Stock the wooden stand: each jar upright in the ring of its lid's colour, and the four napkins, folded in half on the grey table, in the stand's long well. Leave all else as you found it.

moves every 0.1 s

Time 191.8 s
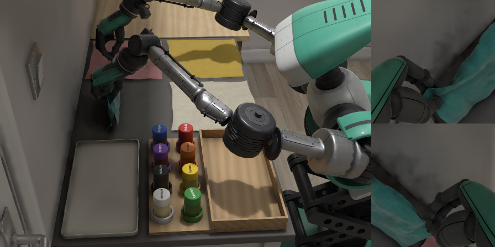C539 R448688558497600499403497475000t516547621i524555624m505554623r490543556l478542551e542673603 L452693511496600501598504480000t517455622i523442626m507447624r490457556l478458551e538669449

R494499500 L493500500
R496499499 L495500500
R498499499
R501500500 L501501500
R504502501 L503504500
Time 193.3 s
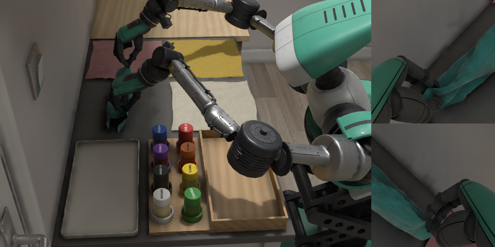C539 R462695559492600498404491475000t516547621i524555624m505554623r490543556l478542551e551678616 L464701512488599502597512481000t517455622i523442626m507447624r490457556l478458551e540670436

R517509501499500502500 L513505500501500503500
R517510501499500503500 L512506501501500503500
R516512501 L511506501500500503500
R515512501500500502500 L511507501500500503500
R514513501500500502500 L510507500501501503500
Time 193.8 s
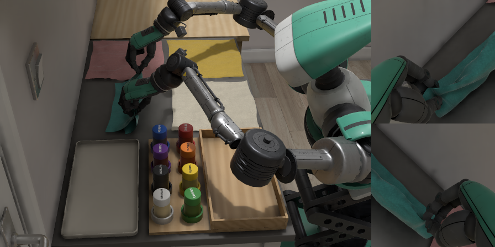C539 R470701560487599497404487475000t516547621i524555624m505553623r490543556l478542551e558681623 L469704512482598503596518481000t517455622i523442626m507447624r490457556l478458551e541672430

R513513501499500503500 L510507500501501503500
R511512500 L509507500501500502500
R510511501500500502500 L508507501500500502500e502500495
R509510501 L507506500500500503500e503497495
R509510500499500501500 L507505500501500503500e502500495
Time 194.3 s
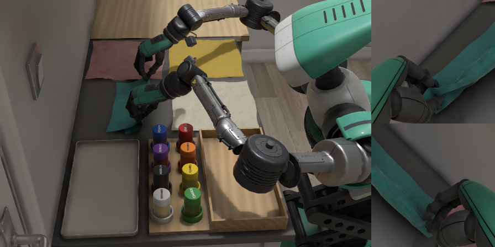C539 R475707560483599496405483475000t516546621i524555624m505553623r490543556l478542551e565684627 L473708513477597505595524481000t517455622i523442626m507447624r490457556l478458551e542672427

R508509500499500501500 L506505500501500503500
R507510500500499501500 L506506501500500502500
R505508501500500502500 L505505501500500503500
R506508501 L505505500
R505507500 L505504500501500502500
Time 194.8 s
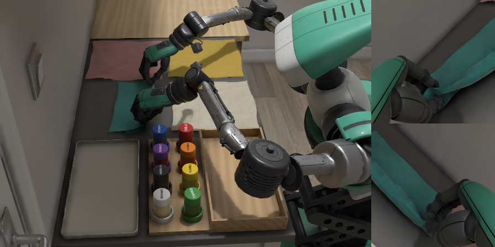C539 R479712561481598495405480475000t516546621i524555624m505553623r490543556l478542551e569686630 L476711513473596505594528481000t517455622i523442626m507447624r490457556l478458551e543674425

R504507500 L504503500501500502500
R504506500500500501500 L503504500500500502500
R503505500 L502503500500500502500
L502502500
R501501500
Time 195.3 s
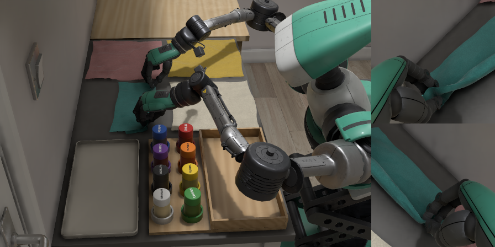C539 R480714560480598495405479476000t516547621i524555624m505553623r490543556l478542551e570687630 L477712513470595506593531481000t517455622i523442626m507447624r490457556l478458551e543675423

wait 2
R501500500 L501499500i498515494
R502500500t502511495i498492497m500495497r500499502l501499501 Lt500487494i499511496m499507497r500501502l500501501
Rt500495501i499502500m501504501r500499503l501497503 L502499500t499503500i500501499m499496500r500501504l501501503
R502500500t499489503i500504501m501506502r500498508l501498504 L502499500t498509502i500499500m500495501r500503507l501502507
R503499500t499481503i500510501m501512502r500499505l501498507 L503499500t497516502i500492500m500489501r500502508l500502504
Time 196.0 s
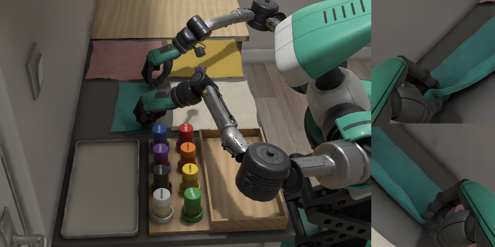C539 R480714561480598495405480475000t516545621i523557625m506555624r490542558l478540553e571687631 L478712513470595506593531481000t517456622i524443625m506445624r490458559l478459553e543675423

Rt499488503i500505501m500506502 L504499500t498511502i500496500m500494501l500501502
R502499500t500490501i500507500m500507500r500500502 L504499500t499510501i500493500m500493501r500500502l500500502
R502499500t500498500i500501500m500501500r500500502 L504499500t500503500i500498500m500498500r500500501
R502499500500500499500t500494500i500507500m500506500r500500502 L505499501t500507500i500493500m500493500
R502498500t500499500i500502500m500501500 L505499501t500502500i500498500m500498500l500500501
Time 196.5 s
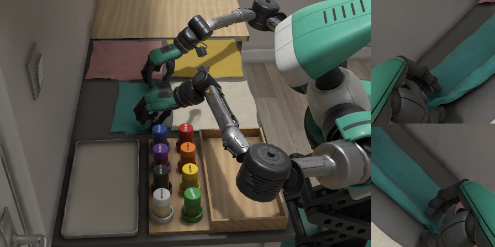C539 R482714561481598495405480475022t515528624i524565625m506566625r490541564l479539559e571687631 L480712513470595506593531481022t515472624i524435625m506435625r490460566l478460558e543675423

R502498500500500499500t500494500i500506500m500506500r500499501 L506499500t500506500i500494500m500494500
R502498500500500499500t500493500i500506500m500507500 L507498500t500507500i500493500m500493500
R501496500500500498500i500506500r500499501 L508497501500500498500l501500501
R501495500501500497500 L509497501499500497500
R501494500501499496500 L509497501499500496500e501494502
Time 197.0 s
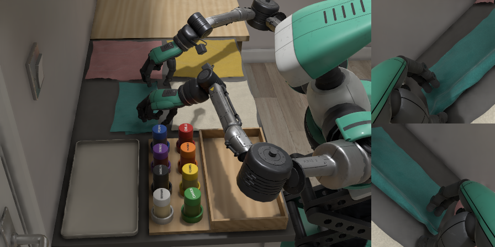C539 R482713561484599496405483475039t515520624i524574625m506574625r490540566l479539559e570687630 L483711513472596505594529481039t515480624i524426625m506426625r490460566l479460559e544674422

R501494500501499496500 L508496501499500495500e501493502
R500493500501500497500 L504495501499500494500
R499495499501500497500 L501496500499500494500
R498494499501500497500 L499493500499500494500
R498495500501500496500 L499493500499500494500
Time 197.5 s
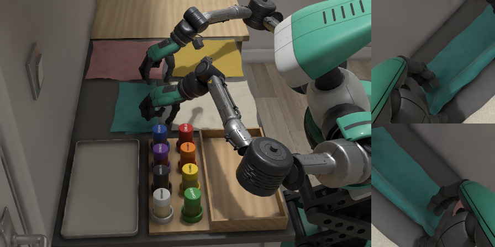C539 R482710561490599498404490474040t515520624i524574625m506575625r490540566l479539559e567685629 L486709513482598504596519481040t515481624i524426625m506425625r490460566l479460559e543671424

R498495500501500496500 L499492500499500494500
R497496500501500497500 L499493500498500494500
R497496500501500497500 L499494500498500494500
R497496500 L499494500499500495500
Re498495498
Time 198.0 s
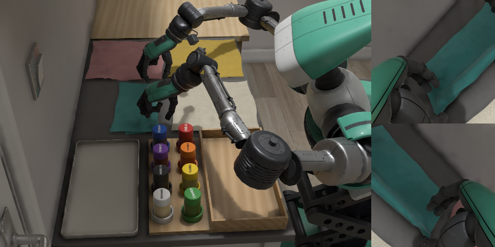C539 R481708561496600499403496474040t515520624i524574625m506575625r490540566l479539559e564684627 L485706513493600501598508480040t515481624i524426625m506425625r490460566l479460559e543670427

hold
R501499500500500500500
hold
Rt500504500i500497500m500497500 Lt500502500i500498500m500499500
R500501500t501505499i500498499m500498499 L499501500
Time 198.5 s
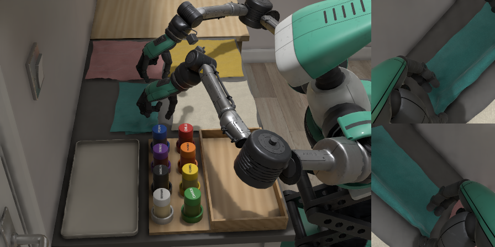C539 R481708561496600499403496474040t515520624i524574625m506574625r490540566l479539559e564683627 L485706513493600501598507480040t515481624i524426625m506425625r490460566l479460559e543670427

R500503500t501514498i500494499m500494499r500500498l500501499 L498502501i500499500m500499500
R501506500t500501500i500499500m500499500r500500501l500500501 L497506501500500499500
R501509500t500507499i500496500m500496499r500500499l500500499 L495510501500500498500
R501510501500500501500t500494501i500501501m500500501r500500501l500500501 L494511501500500498500
R501509501 L495510502
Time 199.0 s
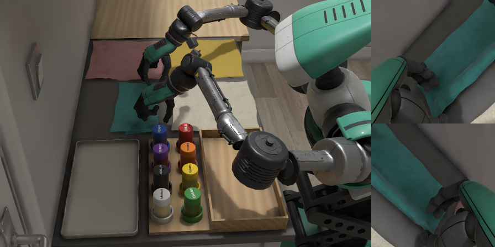C539 R481712561496600499403496474025t515529624i524569625m506569624r490540565l479539559e565684627 L483710514495600501598505480043t514482624i524424625m506424625r490460566l479460559e542672428

R501508500 L497509502500500499500
R501507500 L498508501
R500507500 L499507500
R500506500 L500507500
R500505500 L501506500e500500500
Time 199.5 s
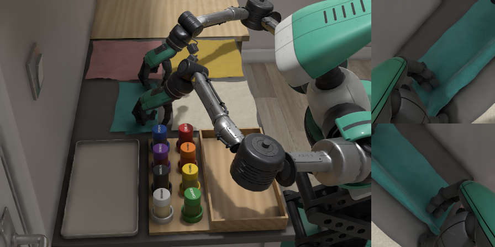C539 R481715561496600499403496474032t515523624i524570626m506570626r490540566l479539560e565685628 L482714514496600501598504480043t514482624i524424625m506424625r490460566l479460559e541674429

R500504500 L500505499e501498499
hold
hold
hold
L501503500t500498500i500501500m500501500
Lt500492499i500504499m500504499r500499499l500500499
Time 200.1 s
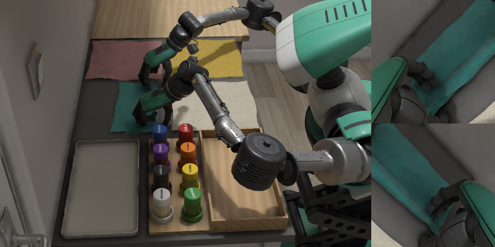C539 R481716561496600499403495474031t515524624i524570626m506570626r490540566l479539560e565685628 L482715514496600501598504480042t515481624i524424625m506424625r490460566l479460559e541673429

Rt500499501 L501503500t501484497i499508499m500508498r500500497l500500497
L501503500t502482497i499509499m500509498
L501502500500500501500t502476494i499510498m500510497r500500497
Rt500501500i500498500m500499500 L501501500t501485496i500508498m500508498r500500497l501499498
L502501500t500498500i500504499m500503500l501499498
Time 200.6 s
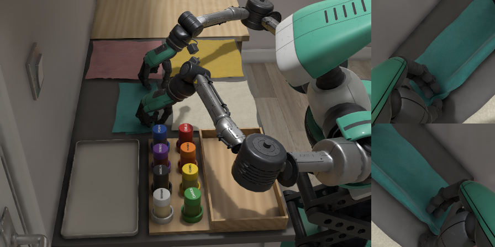C539 R481716561496600499403496474032t515524625i524570626m506570626r490540566l479539560e565685628 L483715514496600501598504480010t517460620i523435624m506436622r490460562l479460557e541673428

R499505500500500501500t500503500i500497500m500497500 L502500499500500501500t499507503i500500501m500499502r500500497l501499498
R498504500t500506499i500497499m500497499l500500499 Lt499509504r500500497l500500498
R497505500t501513497i500495498m500495498r500500497l500500498 L501500500t499504502i500500501m500500501l500500498
R497505500500501501500t502521495i499491498m500492497l501500497 L501501500i500501501r500499498l500500498
R497505500t502522494i499492498m500492497r500500497 L501501500t499507502i501498501m500499501r500500507l500502506
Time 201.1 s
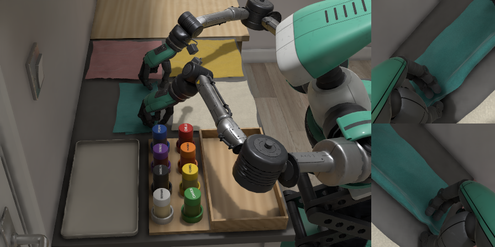C539 R481716561495600499403495474023t515527624i524565624m506565624r490540564l478539558e565685628 L484715514495600501598505480012t516463622i523437624m506437624r490460559l479459553e542673428

R497503499499500501500t502521493i499491498m499492497r500500497l501501497 L502501499t500504502
Rt502516493i499491497m499492497r500500497 L503501499500500500500t499505502i501500501m500500501l500501506
R498501500500500501500t501512495m500493498r500500497l500500498 Lt500503501
Rt501509496m500495499r500500497l500500498 L502502500t500496499i499504499m500504499r500499499l500499499
R499501500t500507498i499493499m500497500l500500498 L502502500t499505501i500502499m500501500r499500500l501500500
